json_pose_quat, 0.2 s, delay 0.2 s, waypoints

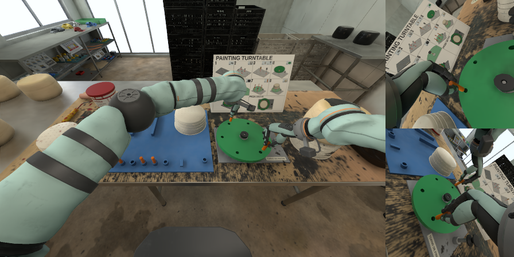R 421 -276 979, 0 0 -100, 87 50 0, 2, tips 13 29 105, 21 42 106, 5 46 105. L 580 -180 979, -1 1 -100, -87 50 1, 3, tips 14 -31 105, 21 -48 105, 5 -46 106. Base. Head 0 40. Camera 147 -3 1361, 67 0 -74, 0 -100 0
{"right": {"position": [0.421, -0.276, 0.979], "rotation": [0.000, 0.501, 0.866, 0.001], "gripper": 0.002, "thumb": [0.013, 0.029, 0.105], "index": [0.021, 0.042, 0.106], "middle": [0.005, 0.046, 0.105]}, "left": {"position": [0.580, -0.180, 0.979], "rotation": [0.001, 0.500, -0.866, -0.005], "gripper": 0.003, "thumb": [0.014, -0.031, 0.105], "index": [0.021, -0.048, 0.105], "middle": [0.005, -0.046, 0.106]}, "base": [0.000, 0.000, 0.000], "head": [0.000, 0.700]}

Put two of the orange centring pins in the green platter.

{"right": {"position": [0.421, -0.277, 0.978], "rotation": [-0.001, 0.497, 0.868, -0.002], "gripper": 0.000, "thumb": [0.015, 0.040, 0.102], "index": [0.020, 0.040, 0.105], "middle": [0.005, 0.042, 0.103]}, "left": {"position": [0.581, -0.180, 0.977], "rotation": [-0.002, 0.500, -0.866, 0.001], "gripper": 0.000, "thumb": [0.014, -0.042, 0.101], "index": [0.019, -0.043, 0.104], "middle": [0.005, -0.040, 0.103]}, "head": [-0.002, 0.700]}
